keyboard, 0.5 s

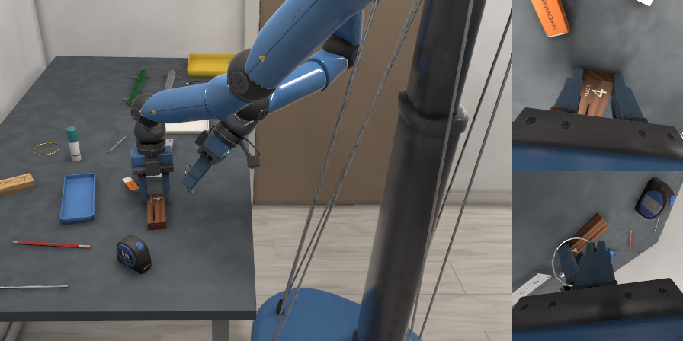R -129 662 994, -61 76 -25, -16 -42 -90, 3. L -222 746 1052, 2 99 -10, 98 -1 19, 41. Base. Camera 1546, 2 53 84, 100 -3 0

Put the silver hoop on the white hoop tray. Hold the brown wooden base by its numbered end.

R> a4 r11 w96 k5 e16 l10 x2 L> x10
